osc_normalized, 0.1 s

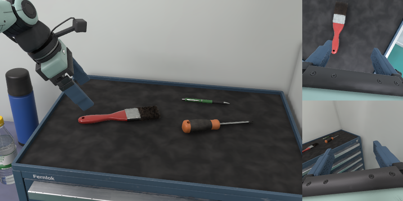R 277 25 185, 54 84 -7, 84 -54 -1, 94. L 41 537 142, 47 25 -85, 35 -93 -9, 94. Camera 281 -153 552, -10 85 -52, 99 13 2

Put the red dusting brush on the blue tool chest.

done
